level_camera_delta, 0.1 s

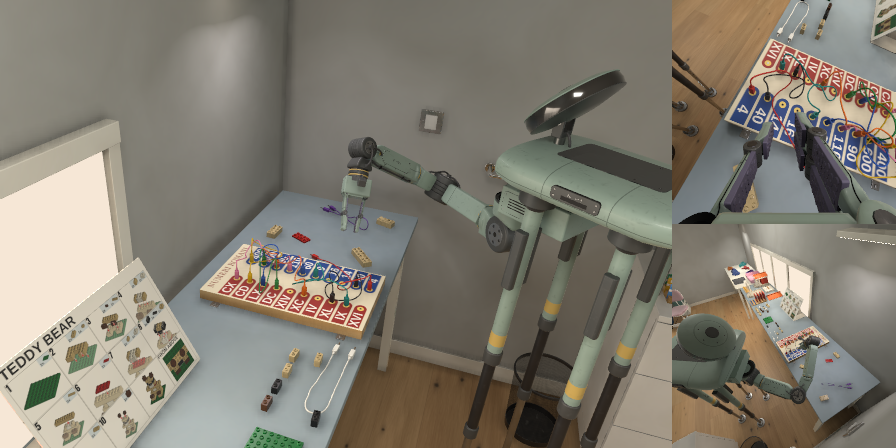R 103 787 1487, -10 82 -56, -99 -15 -5, 26. Base. Camera 1749, 3 47 88, 100 -7 0

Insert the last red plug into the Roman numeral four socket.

R476500517518493502500 B500500500
